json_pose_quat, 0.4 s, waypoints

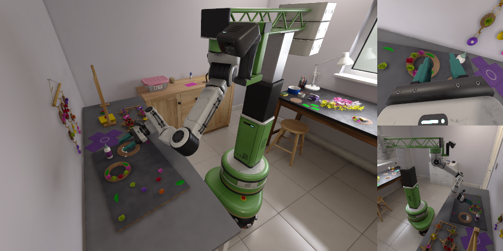R 790 -262 133, 92 -13 -36, 3 -92 39, 45. Base. Camera 945 530 727, -51 -66 -55, -78 62 -2
{"arm": {"position": [0.790, -0.262, 0.133], "rotation": [0.158, 0.817, 0.121, 0.541], "gripper": 0.045}, "base": [0.000, 0.000, 0.000]}

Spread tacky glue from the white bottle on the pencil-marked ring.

{"arm": {"position": [0.798, -0.350, 0.108], "rotation": [0.054, 0.802, -0.069, 0.591]}}
